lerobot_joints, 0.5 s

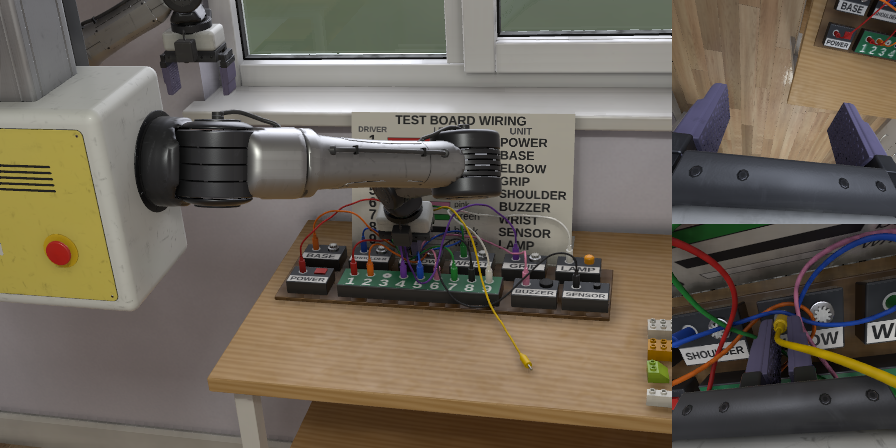R joints 68 52 -98 88 59 -49 49, 580 -346 57, 36 0 -93, 1 -100 0, 11. L joints 83 10 -63 91 83 -116 78, 507 -7 399, 0 0 -100, 0 -100 0, 94. Torso joints 486. Base. Camera -1072 -758 974, 85 28 -45, 27 -96 -9
{"right_j1.pos": 67.9, "right_j2.pos": 52.0, "right_j3.pos": -98.0, "right_j4.pos": 88.0, "right_j5.pos": 58.5, "right_j6.pos": -49.4, "right_j7.pos": 49.4, "right_grip.pos": 11, "left_j1.pos": 83.4, "left_j2.pos": 10.4, "left_j3.pos": -63.3, "left_j4.pos": 91.1, "left_j5.pos": 83.3, "left_j6.pos": -115.5, "left_j7.pos": 77.7, "left_grip.pos": 100, "t1.pos": 486.1, "forward.pos": 0.0, "left.pos": 0.0, "turn_left.pos": 0.0}

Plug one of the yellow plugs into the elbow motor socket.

{"right_j1.pos": 68.2, "right_j2.pos": 51.5, "right_j3.pos": -98.0, "right_j4.pos": 87.4, "right_j5.pos": 59.4, "right_j6.pos": -50.3, "right_j7.pos": 48.6, "right_grip.pos": 27, "left_j1.pos": 83.4, "left_j2.pos": 10.4, "left_j3.pos": -63.3, "left_j4.pos": 91.1, "left_j5.pos": 83.4, "left_j6.pos": -115.5, "left_j7.pos": 77.7, "left_grip.pos": 100, "t1.pos": 485.9, "forward.pos": -0.1, "left.pos": 0.0, "turn_left.pos": 0.0}
